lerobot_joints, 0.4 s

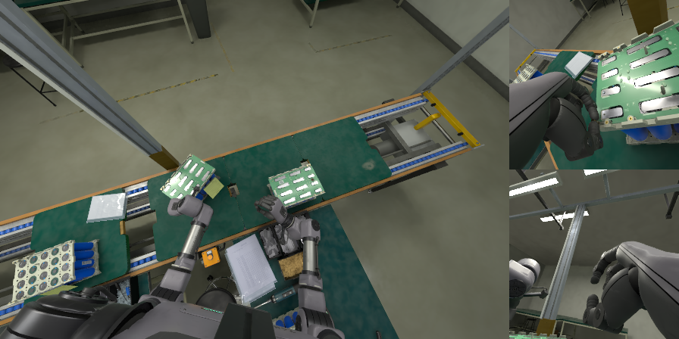R joints -11 -3 85 115 -75 -94, 335 34 1107, 18 95 -24, 37 16 92, 7, tips 16 31 108, 22 62 109, 5 43 74, -11 40 66, -27 38 59. L joints -17 2 92 -36 -80 101, 279 386 961, -1 0 -100, 5 -100 0, 0, tips 15 -37 108, 21 -52 109, 5 -45 66, -12 -42 58, -27 -39 53. Torso joints 742. Base. Camera 215 11 1829, 36 7 -93, 20 -98 0
{"right_j1.pos": -11.2, "right_j2.pos": -3.2, "right_j3.pos": 84.9, "right_j4.pos": 114.6, "right_j5.pos": -75.3, "right_j6.pos": -94.2, "right_grip.pos": 7, "right_thumb_x.pos": 15.7, "right_thumb_y.pos": 30.7, "right_thumb_z.pos": 108.0, "right_index_x.pos": 22.3, "right_index_y.pos": 62.2, "right_index_z.pos": 109.4, "right_middle_x.pos": 5.0, "right_middle_y.pos": 43.3, "right_middle_z.pos": 74.0, "right_ring_x.pos": -11.3, "right_ring_y.pos": 39.8, "right_ring_z.pos": 65.6, "right_little_x.pos": -27.0, "right_little_y.pos": 37.5, "right_little_z.pos": 59.0, "left_j1.pos": -16.8, "left_j2.pos": 1.5, "left_j3.pos": 92.4, "left_j4.pos": -35.9, "left_j5.pos": -80.5, "left_j6.pos": 100.8, "left_grip.pos": 0, "left_thumb_x.pos": 15.5, "left_thumb_y.pos": -36.9, "left_thumb_z.pos": 108.1, "left_index_x.pos": 21.3, "left_index_y.pos": -52.0, "left_index_z.pos": 109.1, "left_middle_x.pos": 5.0, "left_middle_y.pos": -44.5, "left_middle_z.pos": 65.7, "left_ring_x.pos": -11.6, "left_ring_y.pos": -41.9, "left_ring_z.pos": 58.2, "left_little_x.pos": -27.4, "left_little_y.pos": -38.7, "left_little_z.pos": 53.2, "t1.pos": 741.7, "forward.pos": 0.0, "left.pos": 0.0, "turn_left.pos": 0.0}

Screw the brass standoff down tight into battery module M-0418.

{"right_j1.pos": -11.2, "right_j2.pos": -3.2, "right_j3.pos": 84.9, "right_j4.pos": 114.6, "right_j5.pos": -75.3, "right_j6.pos": -94.2, "right_grip.pos": 8, "right_thumb_x.pos": 16.1, "right_thumb_y.pos": 31.3, "right_thumb_z.pos": 108.5, "right_index_x.pos": 22.3, "right_index_y.pos": 62.7, "right_index_z.pos": 108.9, "right_middle_x.pos": 5.0, "right_middle_y.pos": 43.6, "right_middle_z.pos": 73.5, "right_ring_x.pos": -11.5, "right_ring_y.pos": 39.7, "right_ring_z.pos": 65.7, "right_little_x.pos": -27.3, "right_little_y.pos": 37.4, "right_little_z.pos": 59.1, "left_j1.pos": -29.7, "left_j2.pos": 10.3, "left_j3.pos": 100.1, "left_j4.pos": -25.0, "left_j5.pos": -46.9, "left_j6.pos": 62.1, "left_grip.pos": 0, "left_thumb_x.pos": 16.5, "left_thumb_y.pos": -42.4, "left_thumb_z.pos": 105.4, "left_index_x.pos": 21.3, "left_index_y.pos": -46.5, "left_index_z.pos": 106.1, "left_middle_x.pos": 5.0, "left_middle_y.pos": -45.2, "left_middle_z.pos": 63.2, "left_ring_x.pos": -11.6, "left_ring_y.pos": -42.9, "left_ring_z.pos": 56.2, "left_little_x.pos": -27.5, "left_little_y.pos": -40.2, "left_little_z.pos": 51.2, "t1.pos": 741.7, "forward.pos": 0.1, "left.pos": 0.1, "turn_left.pos": 0.0}
